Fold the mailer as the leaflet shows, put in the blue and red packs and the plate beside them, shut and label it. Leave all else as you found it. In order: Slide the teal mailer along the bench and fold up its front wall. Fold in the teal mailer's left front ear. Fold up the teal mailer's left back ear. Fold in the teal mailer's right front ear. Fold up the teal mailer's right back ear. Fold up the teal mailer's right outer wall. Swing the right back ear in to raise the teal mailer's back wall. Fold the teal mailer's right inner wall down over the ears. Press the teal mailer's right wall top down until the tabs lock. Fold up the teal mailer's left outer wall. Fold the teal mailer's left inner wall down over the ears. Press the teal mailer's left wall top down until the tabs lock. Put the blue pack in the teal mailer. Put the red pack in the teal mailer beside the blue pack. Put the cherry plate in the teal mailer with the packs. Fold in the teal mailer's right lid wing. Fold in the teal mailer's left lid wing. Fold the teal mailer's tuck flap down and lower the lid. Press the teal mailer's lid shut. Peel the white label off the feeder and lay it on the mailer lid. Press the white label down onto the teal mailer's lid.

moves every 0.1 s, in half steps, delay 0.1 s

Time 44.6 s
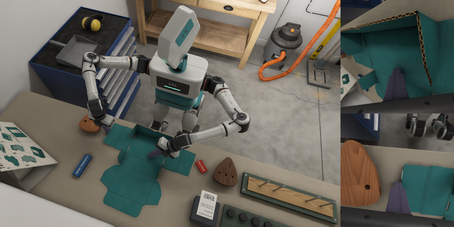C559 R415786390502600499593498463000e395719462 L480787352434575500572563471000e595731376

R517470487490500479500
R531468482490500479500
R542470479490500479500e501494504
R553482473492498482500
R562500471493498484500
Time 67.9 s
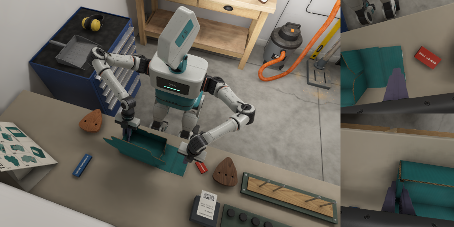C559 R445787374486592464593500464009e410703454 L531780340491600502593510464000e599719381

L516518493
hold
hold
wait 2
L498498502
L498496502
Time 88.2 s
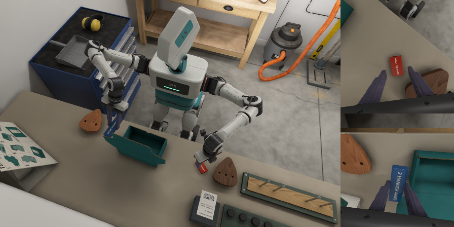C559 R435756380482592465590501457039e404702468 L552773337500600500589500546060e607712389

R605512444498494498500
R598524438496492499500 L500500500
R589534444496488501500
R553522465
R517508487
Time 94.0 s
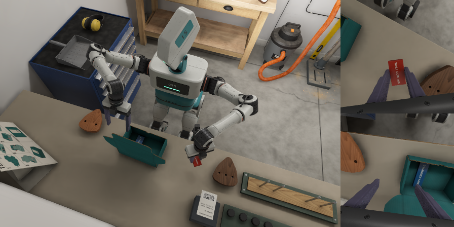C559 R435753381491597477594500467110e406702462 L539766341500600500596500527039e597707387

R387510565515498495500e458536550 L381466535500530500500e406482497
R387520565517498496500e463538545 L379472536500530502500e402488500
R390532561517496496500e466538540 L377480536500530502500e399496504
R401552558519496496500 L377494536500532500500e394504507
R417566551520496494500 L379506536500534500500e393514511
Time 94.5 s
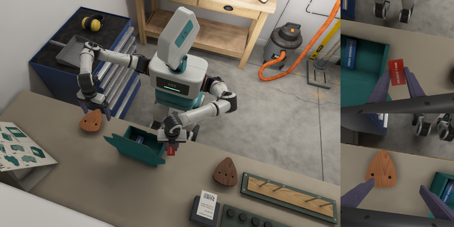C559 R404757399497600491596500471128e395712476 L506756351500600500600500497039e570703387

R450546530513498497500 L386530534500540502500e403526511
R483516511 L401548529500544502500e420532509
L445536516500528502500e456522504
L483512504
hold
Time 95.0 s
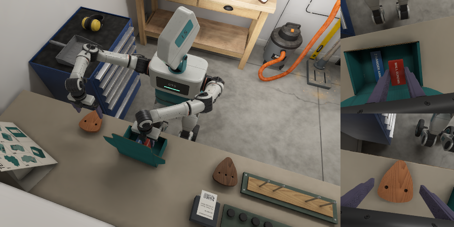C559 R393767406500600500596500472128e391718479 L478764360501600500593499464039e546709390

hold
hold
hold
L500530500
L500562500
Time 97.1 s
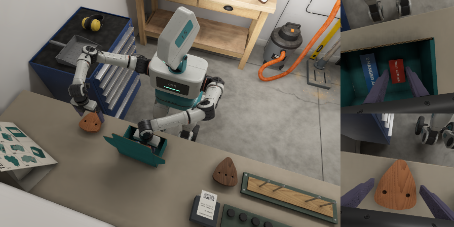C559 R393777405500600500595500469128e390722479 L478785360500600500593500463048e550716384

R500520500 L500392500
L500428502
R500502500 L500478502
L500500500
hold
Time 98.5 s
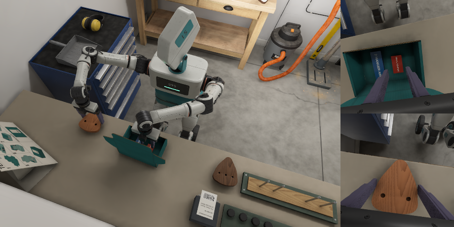C559 R393782406500600500595500469113e389724480 L478765360500600500593500463048e547710389

R504426499500504500500 L530440494520454521500
R529422490496526499500e517462489 L553442492523446526500e594480482
R554442479494548499500 L568464491525446524500e615488481
R578456473494556499500 L579484487528448521500
R598462467495554497500 L585500478528450521500
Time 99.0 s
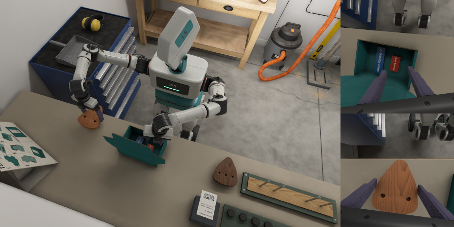C559 R399767403500600498587499451113e392717478 L489755358481597512598519502060e566707385

R609470461495552497500e532456466 L583514468530450521500
R610476459495548495500e538454459 L579526460532450520500
R607480454495546495500e543456454 L567538448532450520500
R606482450495546495500e551458446 L555544439534452522500
R605482446497546497500e561460440 L540550433536454522500
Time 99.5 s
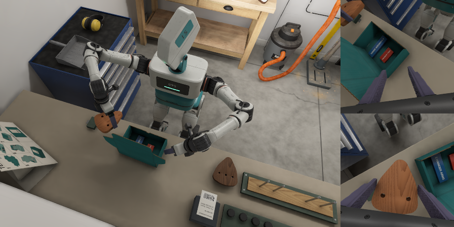C559 R427759393501600493554494416113e402705467 L510759348453585523579529554060e597717382

R602484441497546497500e570464436 L524552430536456522500
R597488434497548497500e579470434 L505554433538458523500
R594492429497550497500e583478431 L490552442539460525500
R588502430497554497500e587488434 L472548463543464526500
R579512432497556497500e586498437 L463540481541470526500
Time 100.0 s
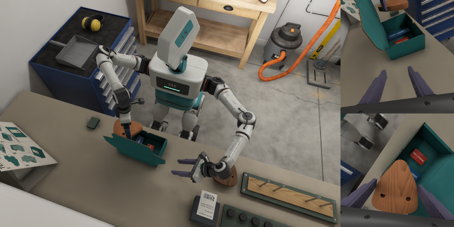C559 R455756376499600491511491401113e423696449 L515774331425562525543516589060e604734378

R562528444498558498500e571506448 L473524492525482516500
R546540459498554498500
R523528479496534499500
hold
hold
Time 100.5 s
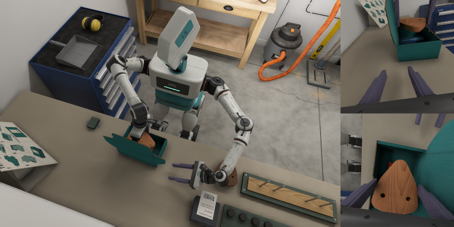C559 R471763362497600491464490407113e440697436 L510779328415547525528501596060e603742377

R500498502
R500504500
R500530500502500500500
R502558500504500499500
R502566498504500499500
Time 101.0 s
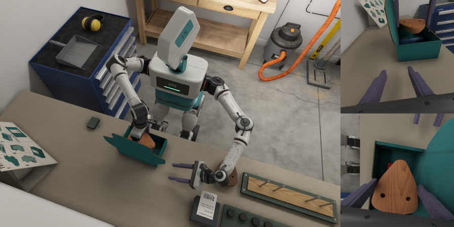C559 R471765363497600491464490407113e439698436 L510779328415547524528501596060e604742377

R500558500504500499500
R500544500502500498500
R500532500502500498500
R500520500e503504497
R500512500
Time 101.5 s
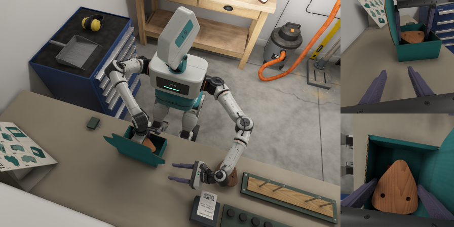C559 R471780362498600494464494407113e437703432 L510779328415547524528501596060e604742377

hold
hold
hold
R500500500500500500500
hold
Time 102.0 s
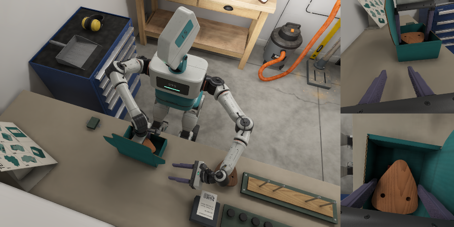C559 R471781362499600496464496407113e438703431 L510779328415547524528502596060e604742377

hold
hold
R500500500500500500510
R500500500500500500506
hold
hold
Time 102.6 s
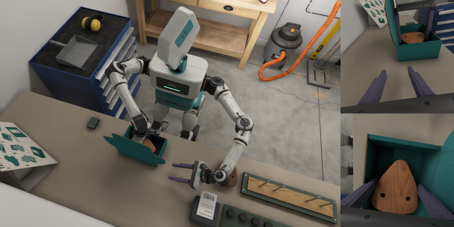C559 R471781362499600496464496407114e437703431 L510779328415547524528501596060e604742377

R500490500498500502500
R498466500
R500442500497500503500
R500426500493500503500
R502432500491500502500
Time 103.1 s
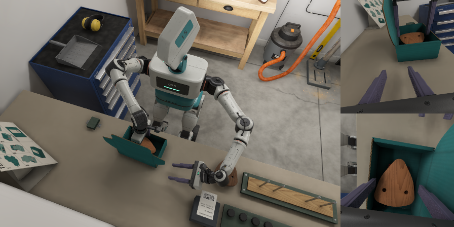C559 R471772362497600494464493407119e438701433 L510779328415547524528501596060e603742377

R500464500
R498492500500500502500
hold
hold
R502498500 L500498500
R502490500e503484503 L500488500e502490500
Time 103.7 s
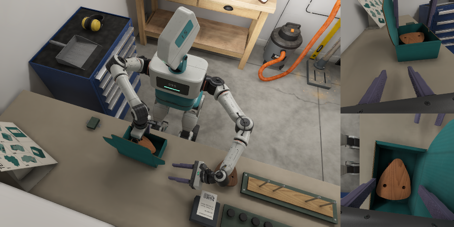C559 R471765363496599491464490407119e439698436 L510779328415547524528501596060e603742377

R500474500e503470503 L500474500e502474500
R500460500e502462500 L500462500e502462500
R500452500e502458500 L500452500e502456500
R500450500e502456500 L500448500e502454500
R500454500e500458500 L500452500e502456500
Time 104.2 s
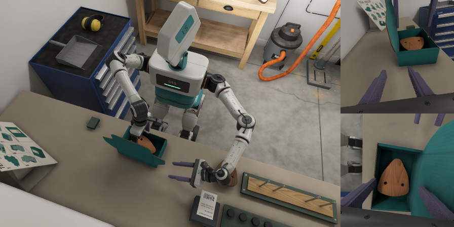C559 R471757362496599491464490407119e440690436 L510771328415547524528502596060e604734377

R500460500e500458500 L500460500e502458500
R500460500e500458500 L500460500e502458500
R500458500e500458500 L500458500e502458500
R500458500e500458500 L500458500e502458500
R500460500e500458500 L500460500e502458500
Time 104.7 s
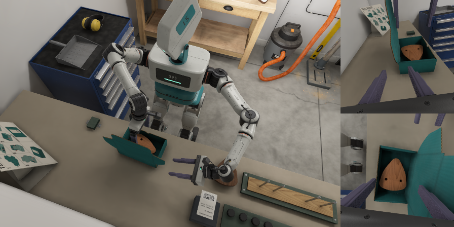C559 R471744363496599491464490407119e440678436 L510758328415547524528502596060e604722377

R500462500e498460500 L500462500e502460500
R500472500e496462499 L500472500e500464500
R500486500e498476500 L500486500e500478500
hold
hold
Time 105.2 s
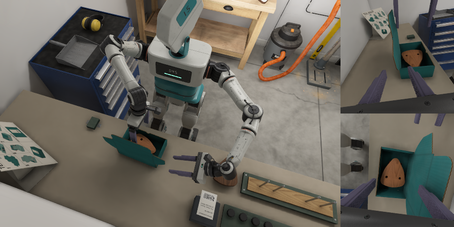C559 R471736363496599491464490407119e440668436 L510750328415547524528501596060e604712377

hold
hold
R474470506490510479460 L447502515502502500500
R444446512483520459460 L396506532504506501500
R414456519480522452460 L371504547502510498500
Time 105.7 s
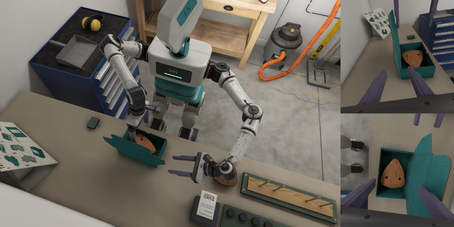C559 R471735363498599490463490408119e435667439 L509750328415547524528501596060e602713376

R403482523481520457500 L386502544500512498500e424492483
R398502518484516463500 L435502526
R395514513485510468460e409558574 L480498506500502502500
R393522502486508472476
R395528493486506472500 L502500500
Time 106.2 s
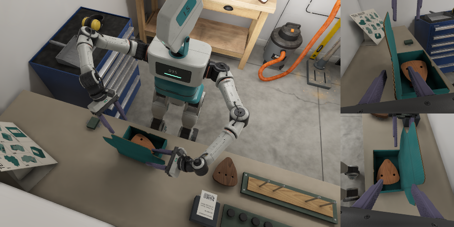C559 R443729368535588468443493418079e402678462 L483751337418547532536500593060e587712373

R395534482486504472500
R397540473485504474500
R408544463484500472500
R423552452480498469500
R462564442477496464500 L500500498
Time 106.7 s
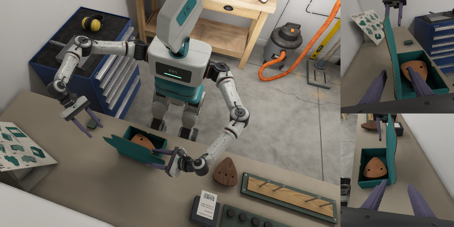C559 R415739362556570455439498421060e391697466 L483751338417547532536500593060e588712373

R501564443477492464500
R511542461485496476500
hold
hold
R500498502500500502500
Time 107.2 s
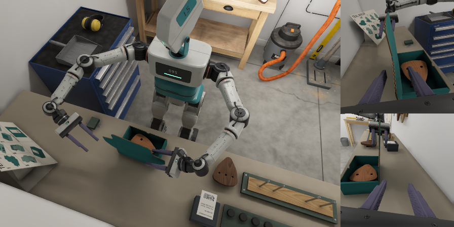C559 R411751351573547449442501418060e392714454 L483751337417547532536500593060e587712373

hold
L496500501500500500460
L475500511500500500460
R500500502 L457500519500500500460
R500500502 L466500515
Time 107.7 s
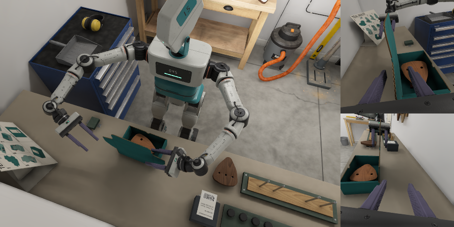C559 R411751351572547449442500418060e392714454 L481751338417546532536500593060e586712373

hold
L502500500500500500460
R506500499 L502500500
R524500493e500490500
R543500491
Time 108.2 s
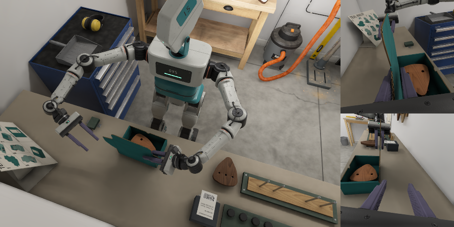C559 R411751351572547449442500418060e392714455 L477751340418547532536500593010e585712372

R547500511500496500500
R539500536500492500500
R547498546500488500500
R564498541500482498500
R577498522500480498500
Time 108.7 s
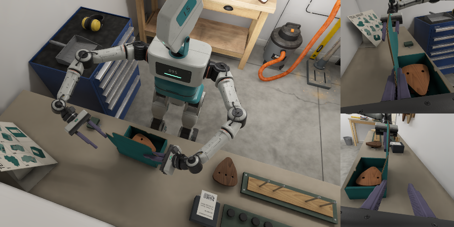C559 R423751356574547453446500416059e389712461 L477751341418547533537500593003e584712372

R582498502500480500500e512490472
R574498482500480500500
R565500466500484498500
R560502462500490498500
R554500469
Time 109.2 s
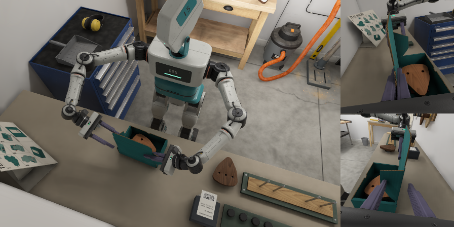C559 R442751356582547467462500407060e394711452 L477751340418547532536500593003e584712372

R533500481
R512500494
hold
hold
R498500500500502500460 L500500500500500500540
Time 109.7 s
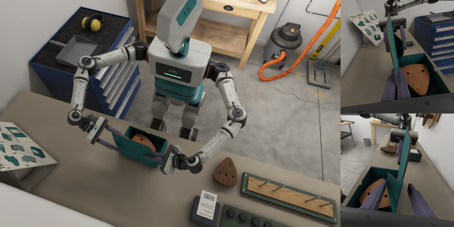C559 R450751352583547469464501407060e396711447 L477751340418547532536500593003e585712372

R500500500500502500460 L500500500500500500540
R500500500500500500460 L500500500500500500540
L500500500500500500540
L500500500500500500539
R498502498500500500460
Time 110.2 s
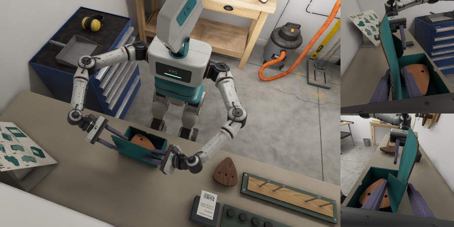C559 R450751352583547468464501407046e396711448 L477751340418547532536500593042e584712372

R500500500500500500490
R500500500500500500490
R500500500500500500490
R502500500500500500495
R502500502500500500495
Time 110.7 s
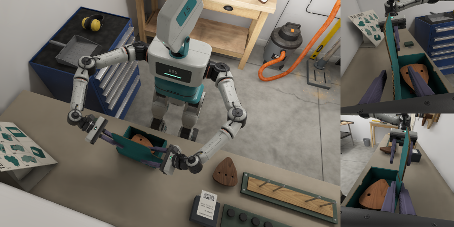C559 R450751351583547468464500407009e396711447 L477751340418547532536500593060e585712372

R500500500500500500495
R500500500500500500495
R500500500500500500495
R500500500500500500495
R500500500502500500495
hold
R500500500500500500500
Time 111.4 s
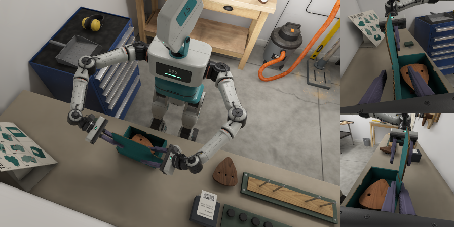C559 R450751351582547468464500407009e396711448 L477751340418547532536500593060e585712372

hold
hold
L534500487
L570500471500498500500
L600500457500492500500
L610500449500486500500e570498518
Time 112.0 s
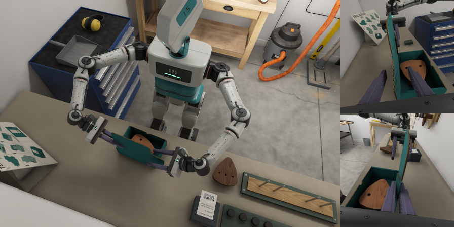C559 R450751351582547468464500407009e396711448 L487751336417547531535500594060e589713373

L603500443500480500500e560494516
L582500438500478500500
L539500429500478500500
L496500427500480498500
L465502465500488498500
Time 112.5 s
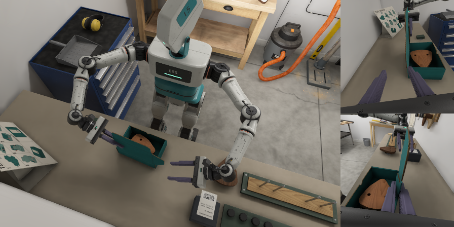C559 R450751351582547468464500407009e396711448 L507751318413546514516500599060e601713376

L455502508
L471500538500502500500
L492498554500506500500
L496498565500512500500
L481498574500518502500
